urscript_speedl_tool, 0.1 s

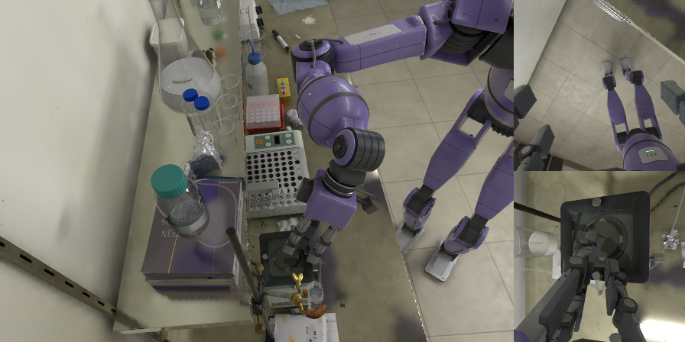R 18 716 306, -41 86 -32, 14 41 90, 16. L 398 484 295, 0 100 0, -74 0 67, 128. Camera 1787, -9 82 57, 99 11 0

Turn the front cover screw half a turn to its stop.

speedl(in_tool([0.006, -0.008, 0.004, 0.40, -0.39, -1.22]), a=5) # right
rq_move(223) # right
speedl(in_tool([0.000, 0.001, 0.000, 0.00, 0.00, 0.00]), a=5) # left
rq_move(0) # left
